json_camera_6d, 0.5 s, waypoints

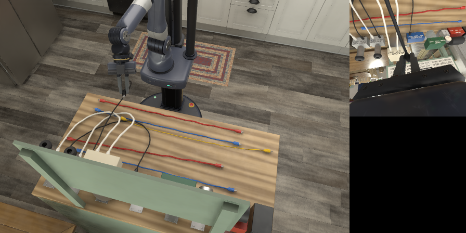R -214 -109 1184, 3 95 30, 100 -3 1, 15. Base. Camera 1288, -1 -54 -84
{"arm": {"position": [-0.214, -0.109, 1.184], "rotation": [-0.017, -0.304, 0.953, 0.999, -0.033, 0.007], "gripper": 0.015}, "base": [0.000, 0.000, 0.000]}

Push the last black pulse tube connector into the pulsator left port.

{"arm": {"position": [-0.350, -0.110, 1.188], "rotation": [0.184, -0.292, 0.939, 0.973, 0.189, -0.132], "gripper": 0.000}, "base": [0.000, 0.000, 0.000]}
